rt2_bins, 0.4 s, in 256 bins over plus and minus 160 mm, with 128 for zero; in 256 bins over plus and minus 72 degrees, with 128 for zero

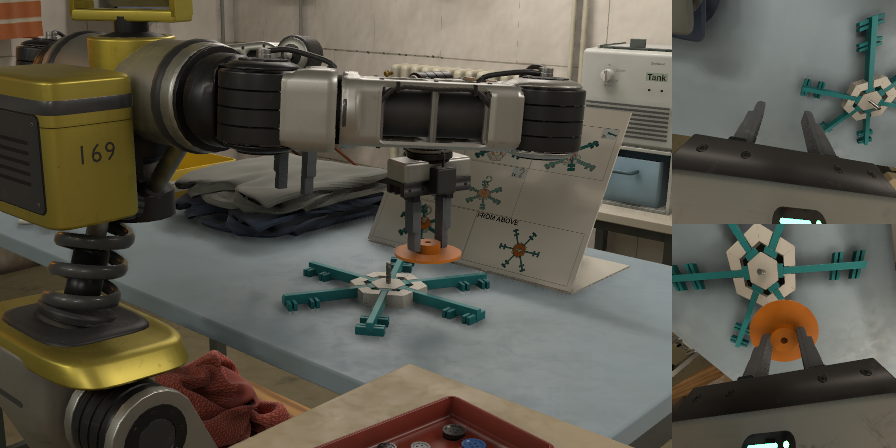R 401 -170 907, 0 -1 -100, 95 -31 0, 35. L 410 119 943, -8 0 -100, -1 -100 1, 52. Base. Camera -566 -936 1269, 69 68 -26, 70 -71 0

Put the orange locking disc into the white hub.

0 130 153 112 128 128 141 198 162 202 130 128 132 152 135 128 128 128
